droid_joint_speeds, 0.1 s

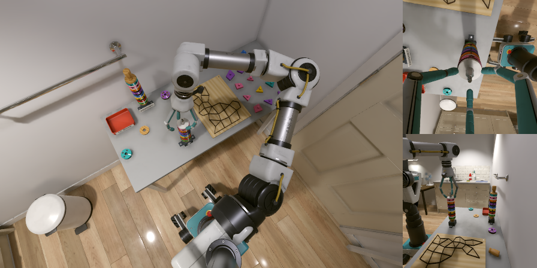R joints 133 60 -107 110 -63 87 79, 463 -178 999, 0 21 -98, -87 49 10, 55, tips 0 -34 199, 29 17 200, -29 16 200. Torso joints 227. Camera 161 -44 1722, 27 -23 -93, -64 -77 0

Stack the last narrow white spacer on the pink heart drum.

[0.00, 0.00, 0.00, 0.00, 0.00, 0.00, 0.00, 0.67, 0.000, -0.059, 0.016, 0.049, 0.030, 0.002, -0.055, 0.026, 0.002, 0.000]
